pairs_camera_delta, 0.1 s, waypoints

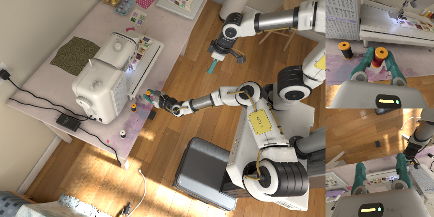R 209 -187 822, -12 43 90, -39 81 -44, 72. L -74 -71 998, -80 -38 46, 57 -71 41, 20. Camera 950, 12 -42 -90

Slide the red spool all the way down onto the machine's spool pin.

R: position x=+0 y=+0 z=+0 rotation rx=+0.1 ry=+0.0 rz=+0.0 | L: position x=+1 y=-8 z=-16 rotation rx=-0.1 ry=-0.4 rz=+0.1 grip=-3
